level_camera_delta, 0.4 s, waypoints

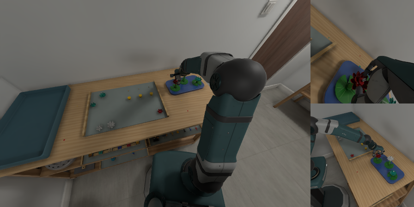R 165 529 612, 5 100 0, -8 0 100, 20, tips 17 22 106, 17 71 108, 6 45 63. Camera 615, 0 80 61, 100 0 0

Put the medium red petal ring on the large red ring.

R500500500500500500505t499496501i500504500m500500500
